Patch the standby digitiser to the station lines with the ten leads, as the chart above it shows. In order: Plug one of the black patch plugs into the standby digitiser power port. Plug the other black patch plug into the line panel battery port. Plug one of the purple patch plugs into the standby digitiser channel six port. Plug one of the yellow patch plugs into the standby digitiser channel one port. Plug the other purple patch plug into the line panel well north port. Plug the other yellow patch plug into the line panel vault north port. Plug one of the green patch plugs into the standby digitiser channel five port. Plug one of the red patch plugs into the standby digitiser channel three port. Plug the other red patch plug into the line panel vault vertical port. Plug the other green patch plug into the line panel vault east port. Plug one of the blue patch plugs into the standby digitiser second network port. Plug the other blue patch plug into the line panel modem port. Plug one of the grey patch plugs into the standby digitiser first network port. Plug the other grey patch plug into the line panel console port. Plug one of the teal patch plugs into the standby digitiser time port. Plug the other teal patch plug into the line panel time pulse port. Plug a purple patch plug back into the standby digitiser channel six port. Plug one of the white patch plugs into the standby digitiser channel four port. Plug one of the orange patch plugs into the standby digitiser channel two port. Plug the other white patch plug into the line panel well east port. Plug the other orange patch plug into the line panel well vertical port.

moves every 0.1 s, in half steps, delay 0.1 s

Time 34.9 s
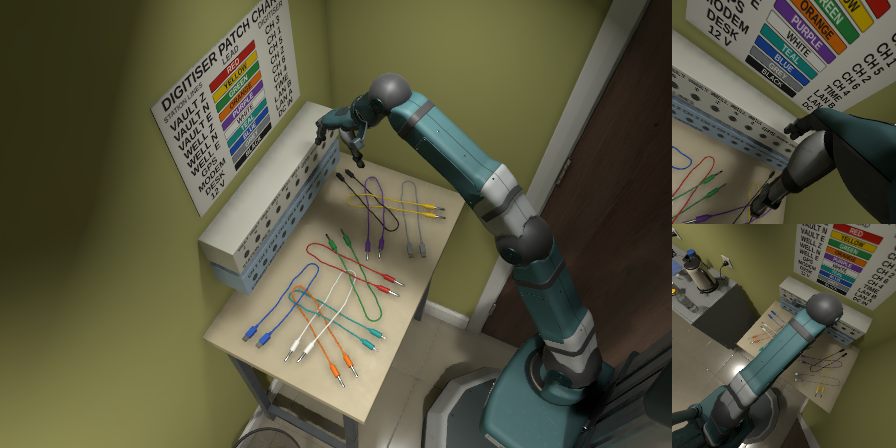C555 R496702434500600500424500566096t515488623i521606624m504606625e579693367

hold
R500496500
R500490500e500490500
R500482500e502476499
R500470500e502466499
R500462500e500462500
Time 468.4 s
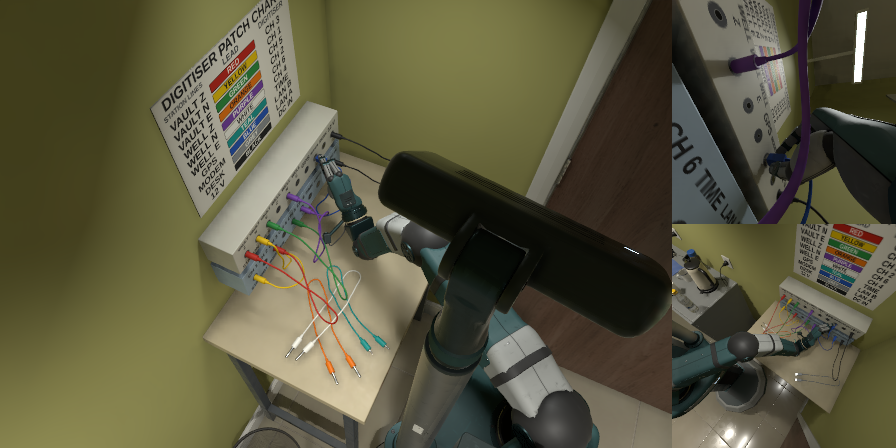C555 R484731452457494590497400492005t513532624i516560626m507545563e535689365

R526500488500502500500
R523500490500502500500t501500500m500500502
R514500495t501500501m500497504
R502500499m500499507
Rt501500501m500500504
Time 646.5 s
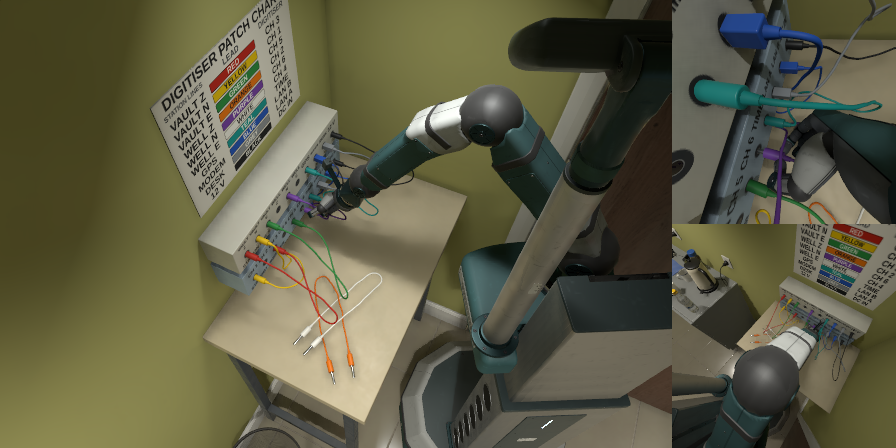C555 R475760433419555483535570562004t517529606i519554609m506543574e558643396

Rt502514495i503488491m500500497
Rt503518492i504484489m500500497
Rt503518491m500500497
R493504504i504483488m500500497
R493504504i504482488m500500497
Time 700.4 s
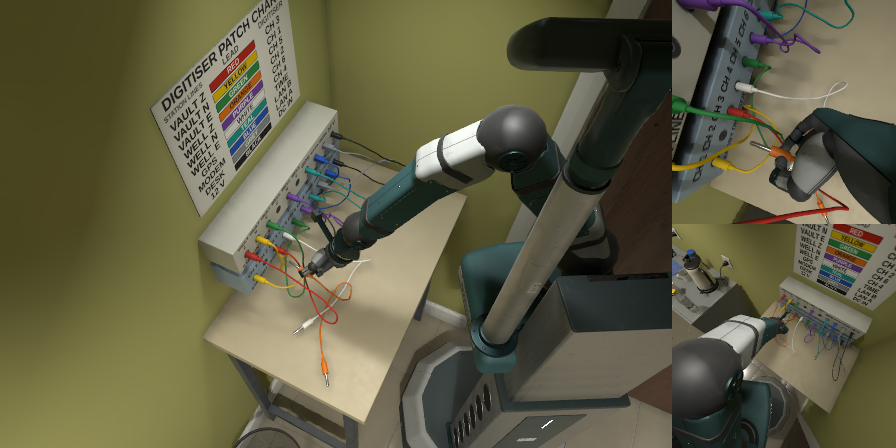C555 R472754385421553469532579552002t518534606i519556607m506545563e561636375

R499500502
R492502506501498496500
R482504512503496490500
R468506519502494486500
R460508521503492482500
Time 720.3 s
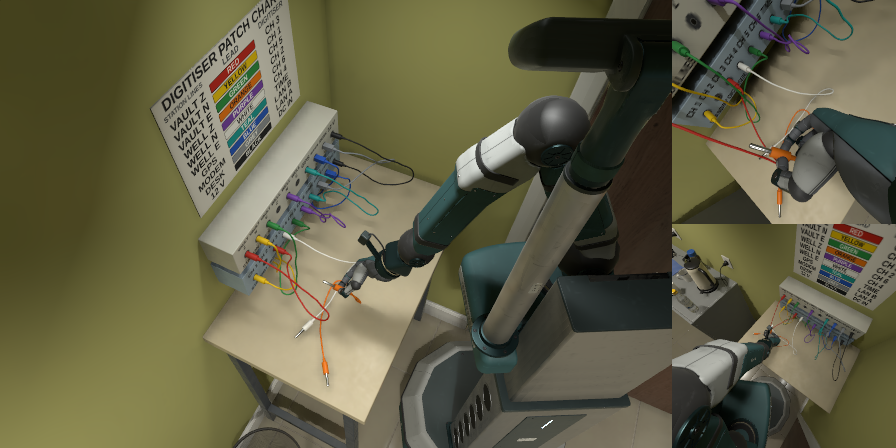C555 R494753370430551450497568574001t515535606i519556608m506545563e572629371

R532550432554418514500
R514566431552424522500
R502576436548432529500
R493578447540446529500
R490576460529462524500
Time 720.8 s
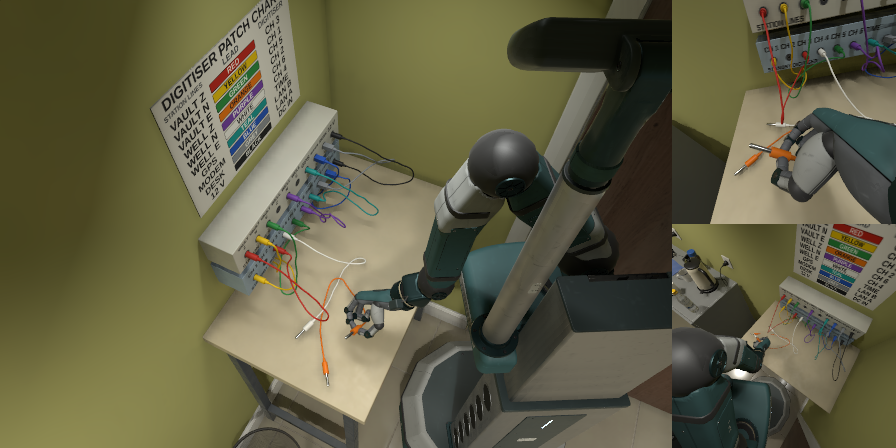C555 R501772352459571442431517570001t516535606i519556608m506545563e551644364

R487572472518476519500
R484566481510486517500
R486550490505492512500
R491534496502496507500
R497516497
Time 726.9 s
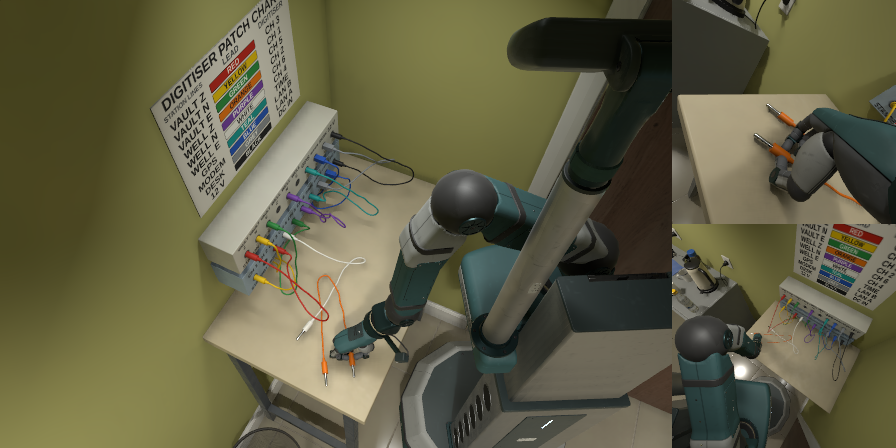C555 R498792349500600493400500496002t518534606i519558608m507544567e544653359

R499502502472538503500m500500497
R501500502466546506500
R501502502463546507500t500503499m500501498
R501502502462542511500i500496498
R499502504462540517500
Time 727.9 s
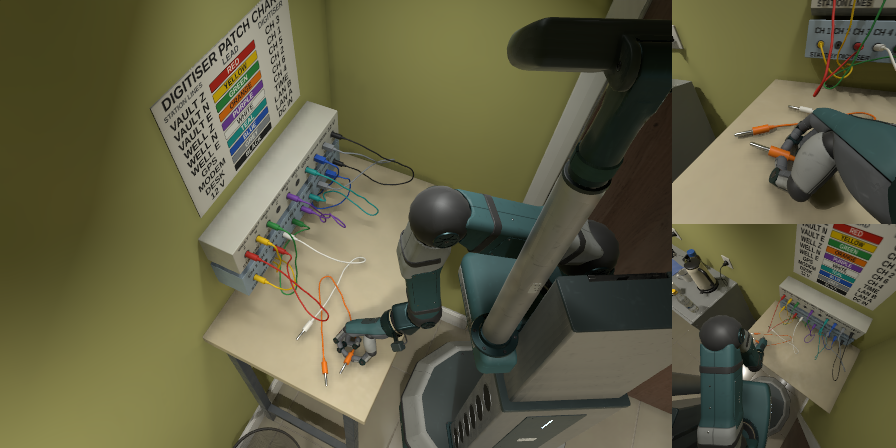C555 R497791348464578448418500557002t518534606i519558608m507545563e536664361

R499502502500500500500
hold
R500500500
Rt500506497i501494497m500500501
Rt501511494i502489494
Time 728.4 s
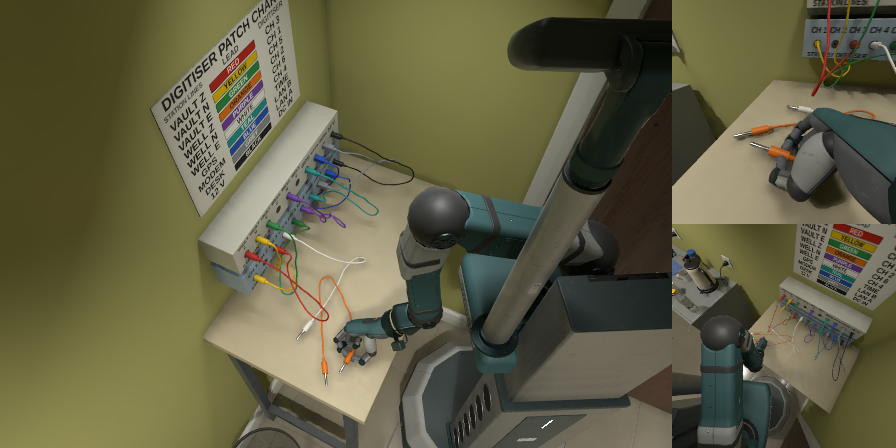C555 R497791348464577448418500557002t518534606i519558608m507545563e536665361

Rt502516491i503485491
hold
Rt502517491i503484491m500500499
hold
hold
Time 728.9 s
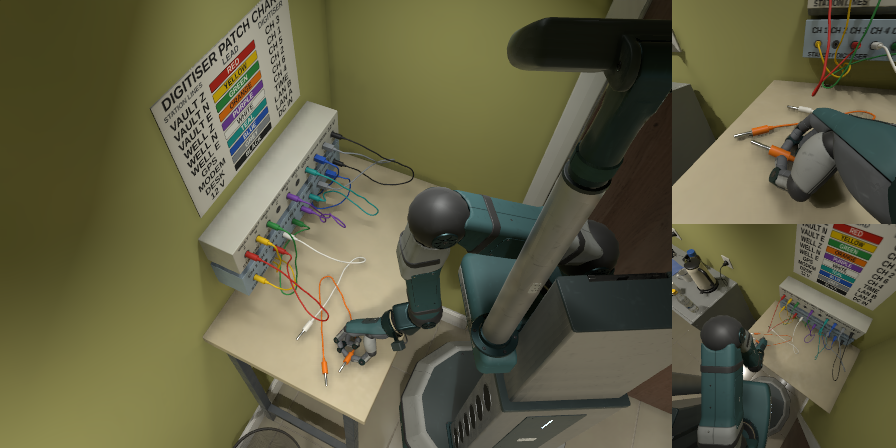C555 R497791348464577448418500557002t518534606i519557607m507545564e536665361

hold
hold
R502490499
R506472500499500498500
R514448504496506493500
R522428512489514487500
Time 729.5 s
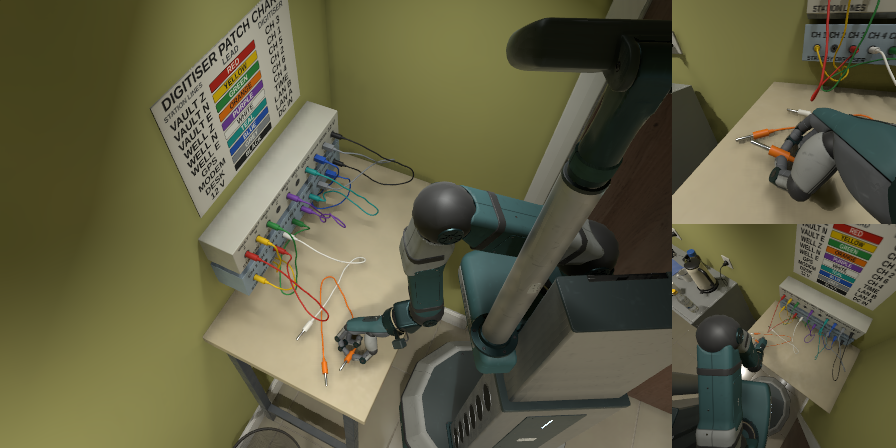C555 R498787348465577447418502558001t518534606i518557608m507545563e537661361

R528412526479526476500
R534402538472540466500
R529402549463556461500
R518410556459570460500
R497426559456578464500
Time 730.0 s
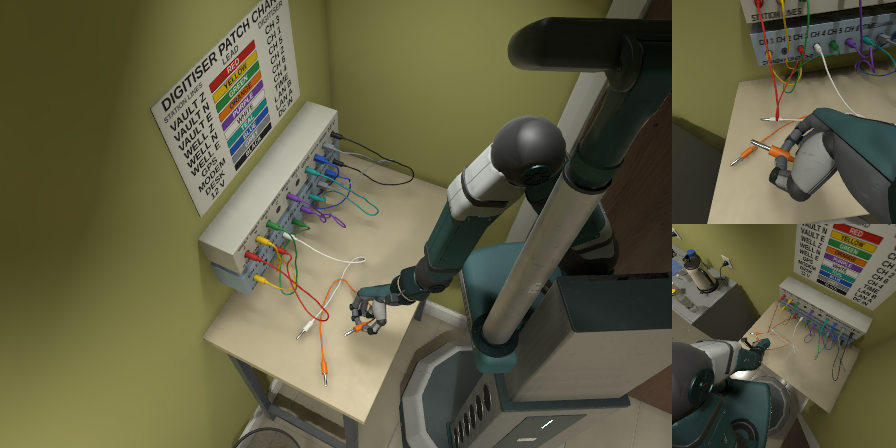C555 R505762357464572441450539577001t518534606i518557608m507545563e564633366

R475442558458584472500
R451460560462584478500
R434476562467578483500
R423494559476562490500
R420508554485544494500
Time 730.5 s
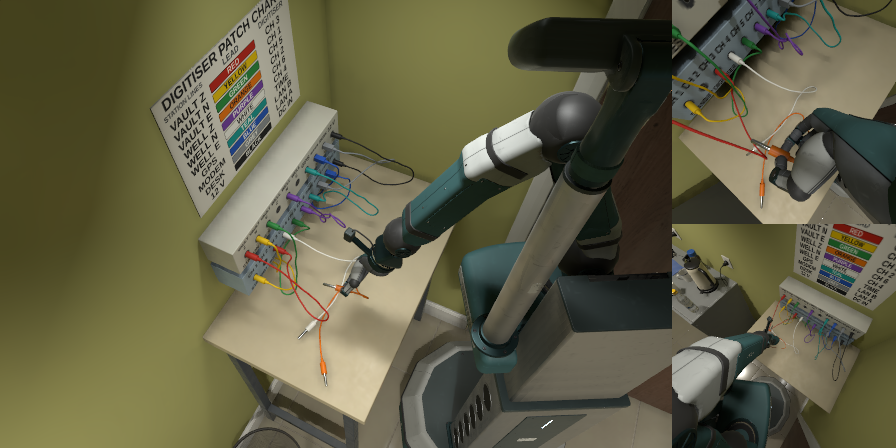C555 R493750373437562453520571567001t518534606i518557608m507545563e576627370

R421516550490530497500
R429518542494520498500
R446516532498512499500
R465512522499508502500
R482506512499504502500
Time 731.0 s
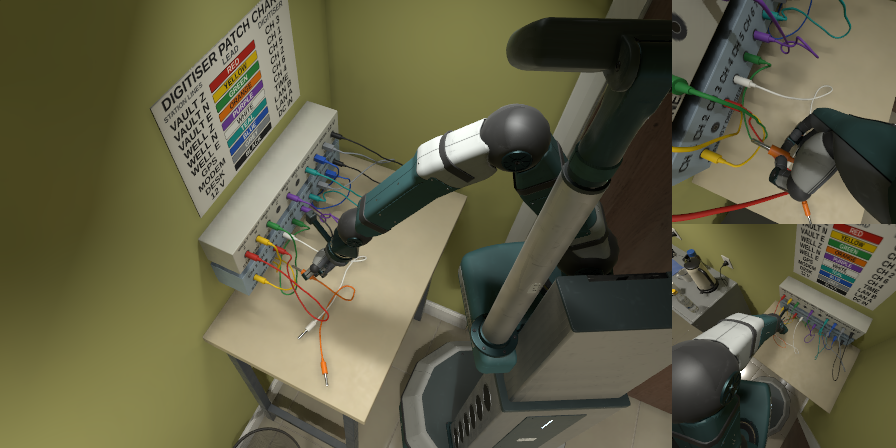C555 R474754383429561464536575556001t518534606i518557608m507545563e562635375

hold
hold
hold
hold
R494500507501498498500
R484504514503494497500
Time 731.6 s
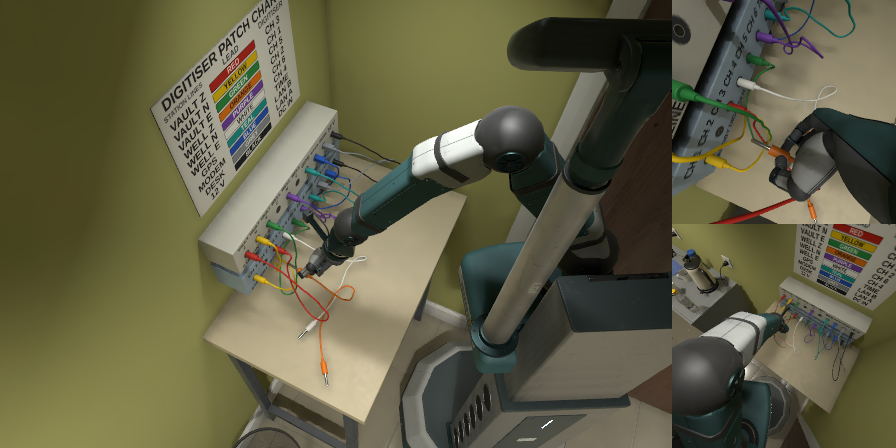C555 R472755385429560465536575556001t518534606i518557608m507545563e560637375

R472508522504492493500
R464510526503490490500
R465510524504492493500
R468512521503494495500
R472512511501496496500
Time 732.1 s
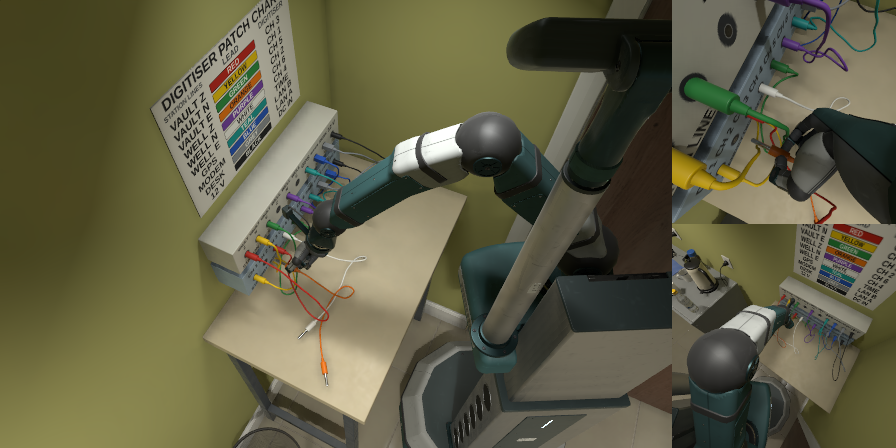C555 R464757390435566461536571560001t518534606i518557608m507545563e554642378

R477510500500498500500t502517490i504483489
R485506494500498500500
R491502494500498500500
R497502495
hold
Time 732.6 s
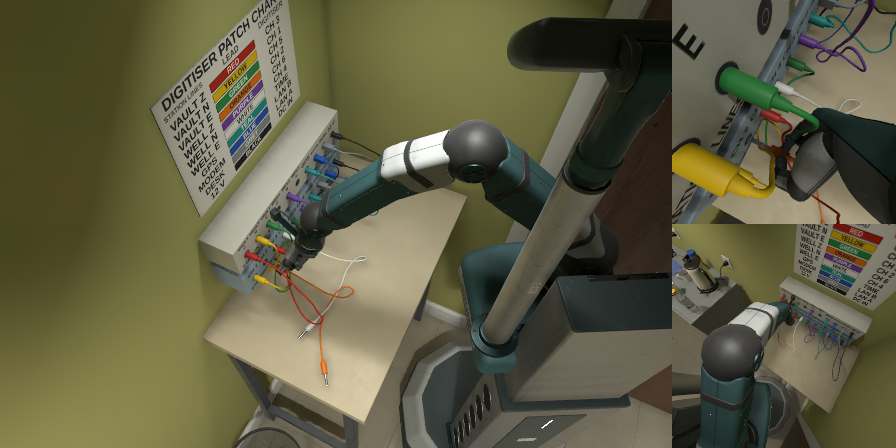C555 R459759390437567460536570562001t518534606i518556608m507545563e550646379

hold
hold
R500500500
R496500501
R493500502
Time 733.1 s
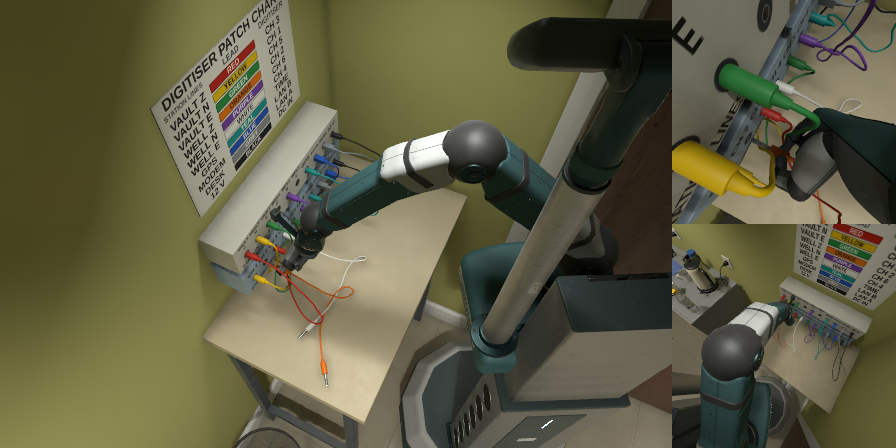C555 R459760390437567460536570561001t518534606i518556608m507545563e549646379

R493500504
R490498506
R491498504
R495500503
hold
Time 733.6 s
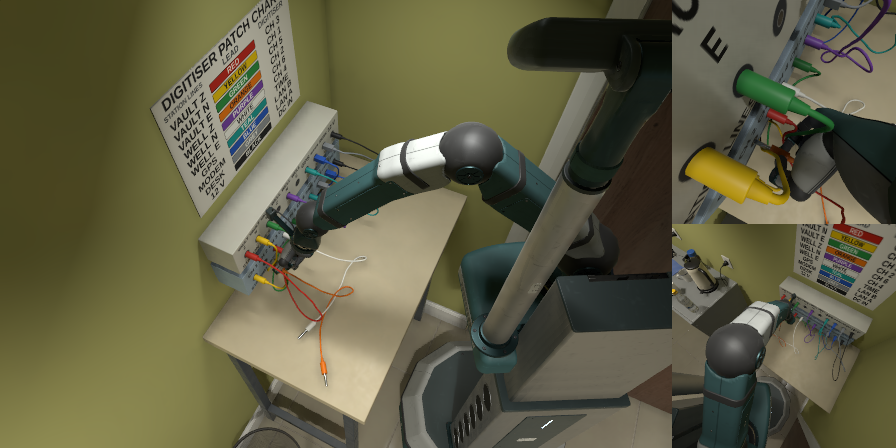C555 R457760391437567460536570562001t518534606i518556608m507545563e548648379

hold
R498498501
R495498503499502502500
R495500503499508510500
R495500503497516518500
R497500503496518522500
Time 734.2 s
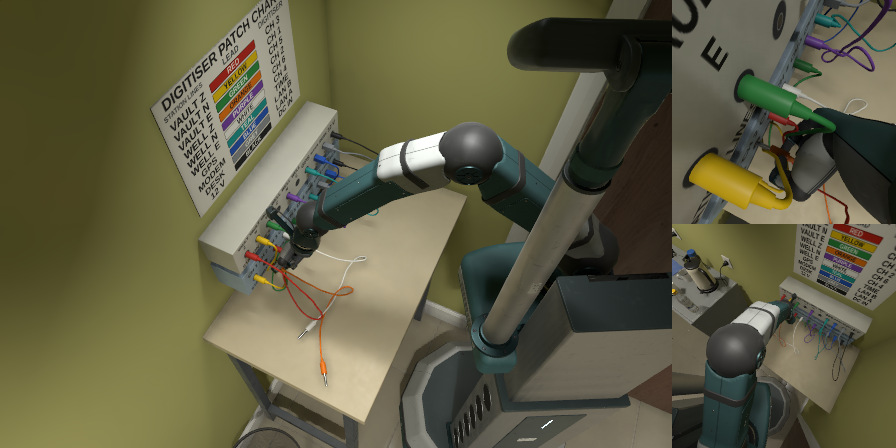C555 R456760391434565462535572560001t518534606i518556608m507545563e548648379

R498500501496518524500
R496500501493520525500
R495500503492524525500
R495500503490524524500
R496500501490520522500
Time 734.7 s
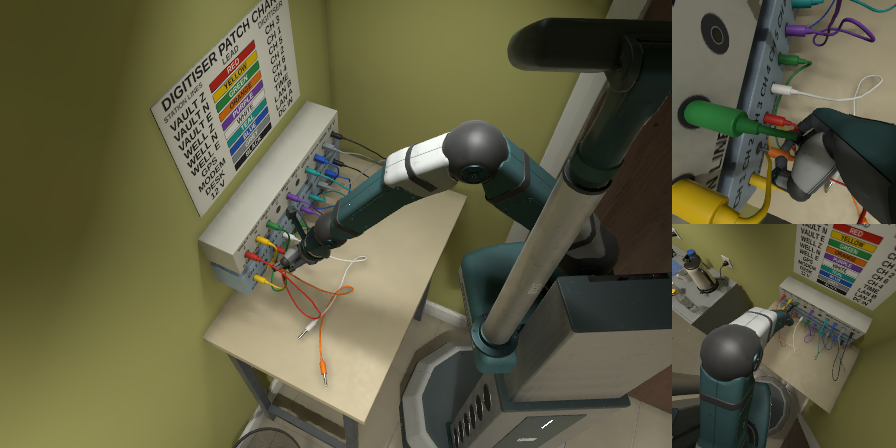C555 R455759392415546474529582550002t518534606i518557608m507545563e550646378

R498500501493512513500
hold
R499498502
hold
R497498503
R490498506
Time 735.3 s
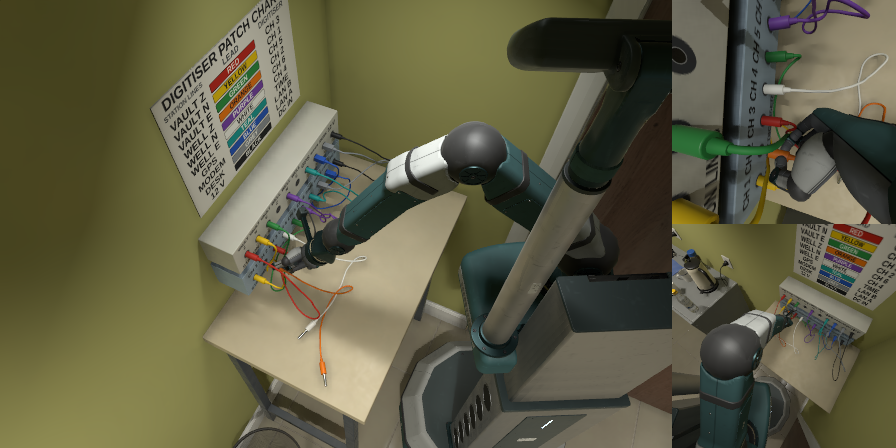C555 R454759392409537480526587543002t518534607i518557609m507545563e549647378

R483498510499502502500
R478498513
R474498514
R477500509
hold
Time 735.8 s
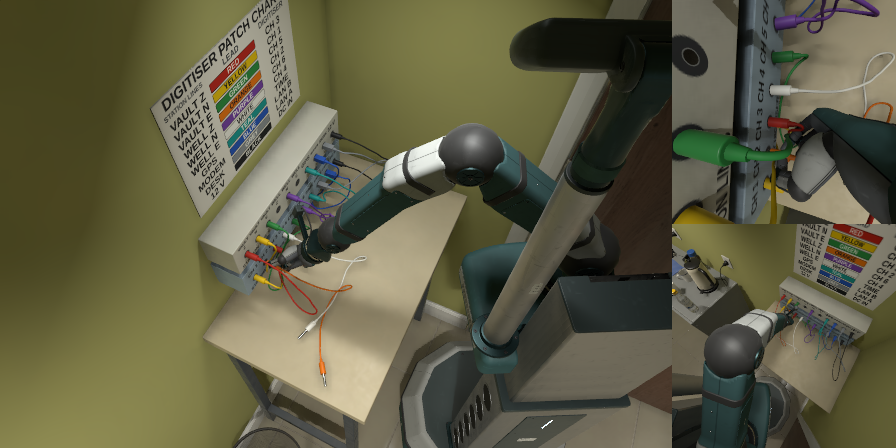C555 R451759394409536481526587542002t517534606i518557609m507545563e548648379

hold
hold
hold
R498498501i504483489
R502498499t502512495i502489493m500499503
R502500499t501502499i500501497m500499506
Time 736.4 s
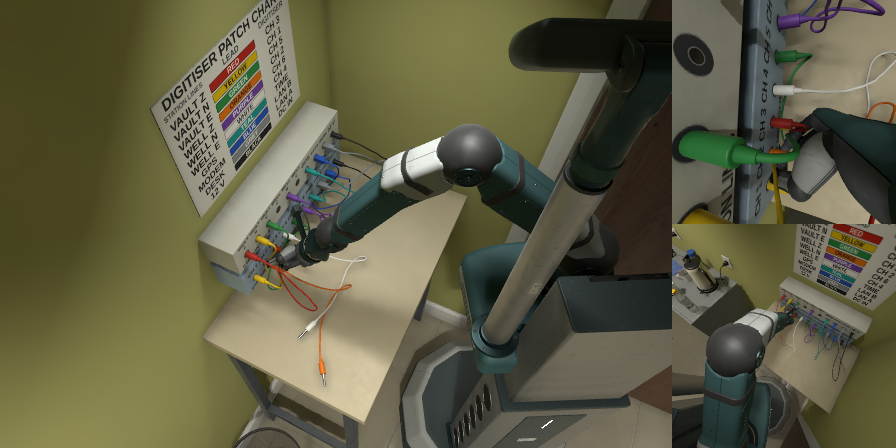C555 R450759394409536481526587542002t517534606i518557609m507545563e548648379

R504498499t500495501i499508499m500498509
R512496501t500493501i499509499m500500504
R520494503t500492501i499508500m500500503
R528488497500500500500t500496499i499506500m499500504
R535484491t500500499
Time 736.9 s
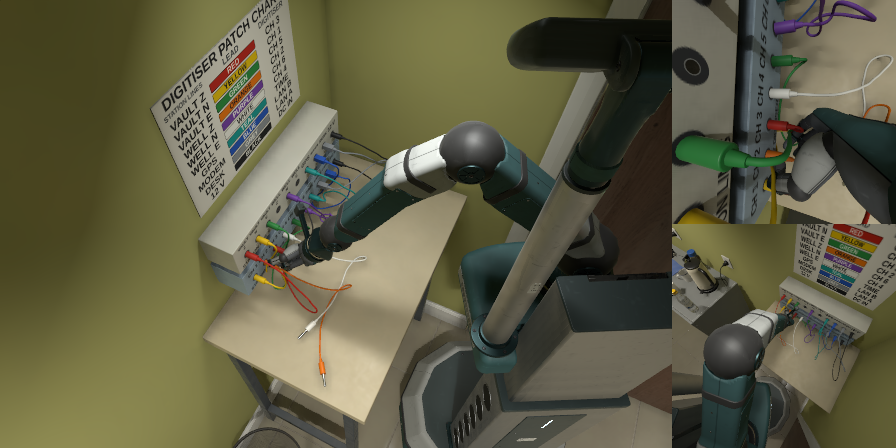C555 R454758395409536481526587542013t517527607i517566607m507544571e550645379

R538484487m500500503
R536486489500498500500i500498500
R520490493
Ri500497500
hold
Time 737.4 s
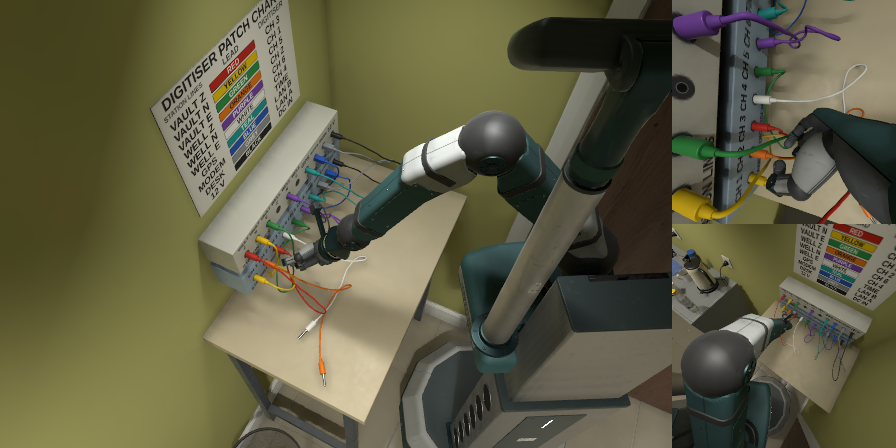C555 R461754392409536481525587543012t517528606i517567607m506543574e555641378

hold
hold
hold
hold
hold
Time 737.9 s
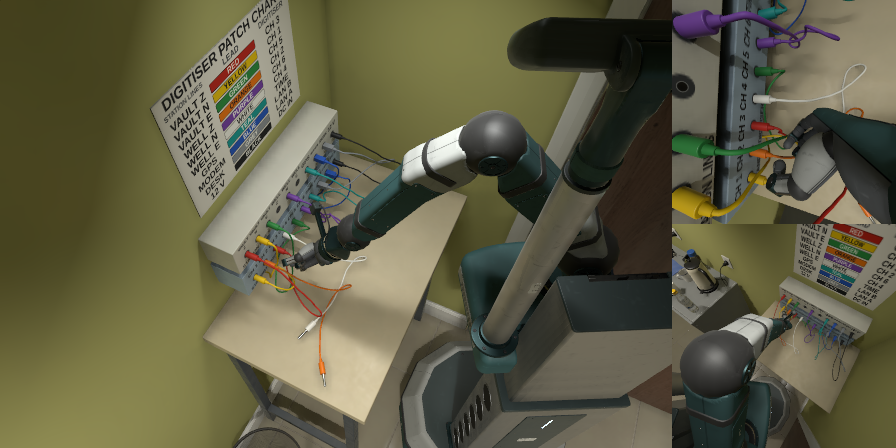C555 R461754392409536481525587543011t517528606i517566607m506543574e555641377

hold
hold
hold
hold
R519494497
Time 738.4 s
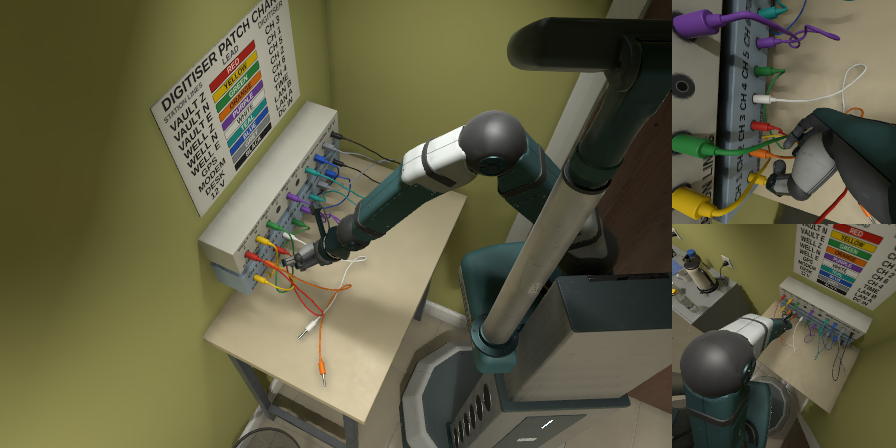C555 R461754392409536481525587543011t517528606i517566607m506543574e555641377

R541486492
R566478486502496499500
R586474479505492497500
R599478470513480497500
R604486459524464496500
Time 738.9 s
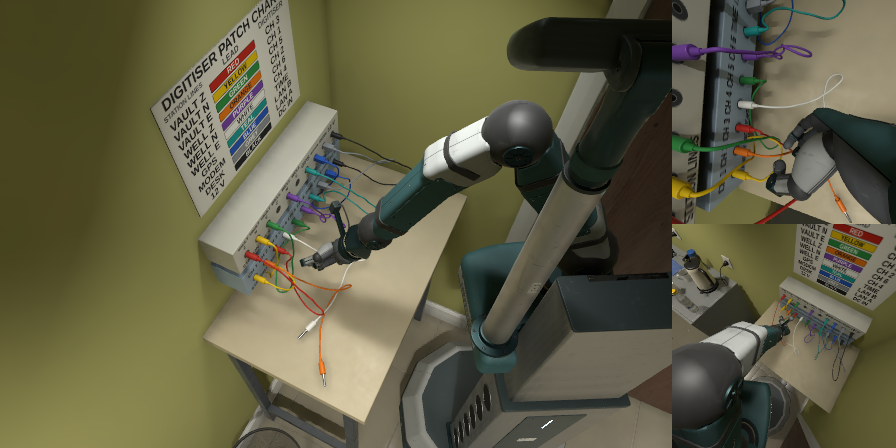C555 R475750389410537479525586545011t517528606i517566607m506543574e565633376

R603498446533446492500
R599510437540432488500
R585524433543420478500
R567538433543412470500
R541558436543410478500
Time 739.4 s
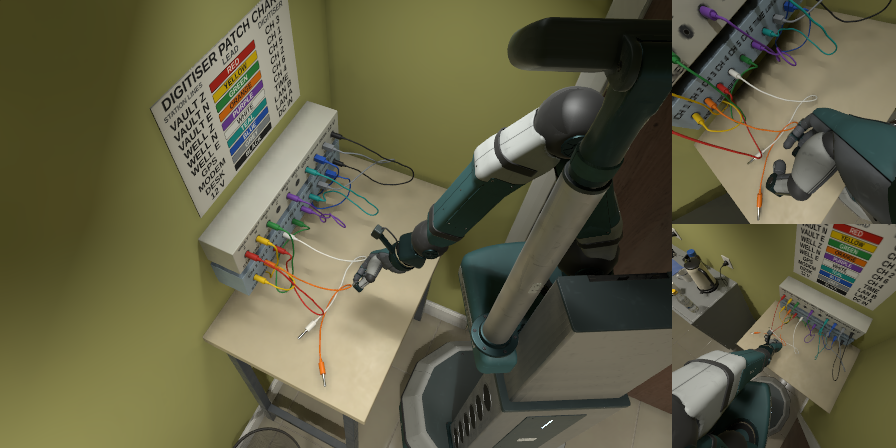C555 R505753372441561448494561579011t517528606i517566607m506543574e579626371

R517576442542412498500
R491586454542422528500
R474588464542434552500
R459580475537450549500
R445572490531466531500
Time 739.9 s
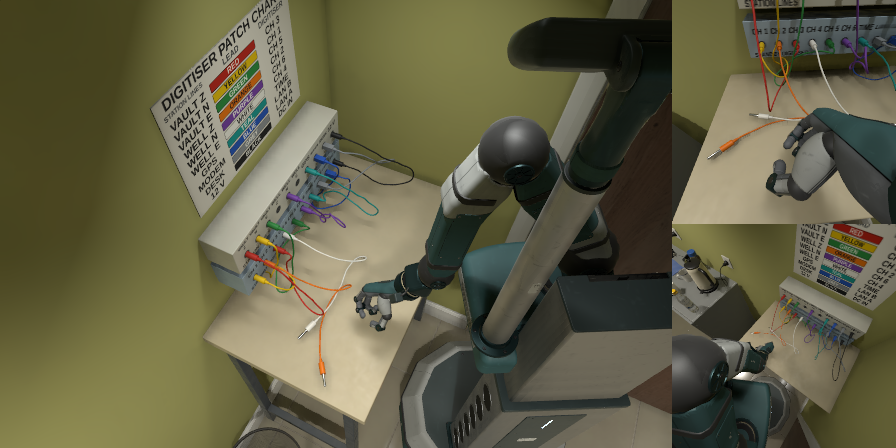C555 R507773361468579447435523573011t517528606i517566607m506543574e556639369

R438556509521482514500
R434538522513494507500
R444522525505502503500
R460512521
R478506515
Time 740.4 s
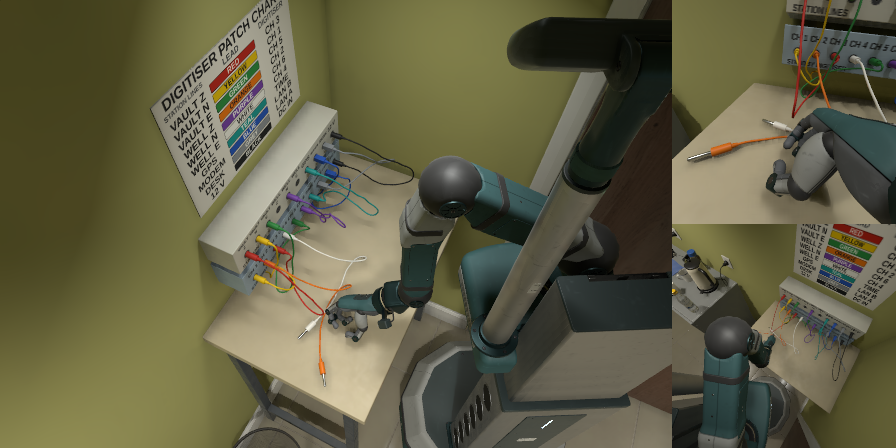C555 R490787363465583456422500563011t517528606i517566607m506543574e540658371

R492500508499502502500
hold
hold
R488500507498504501500
R473500516495508503500
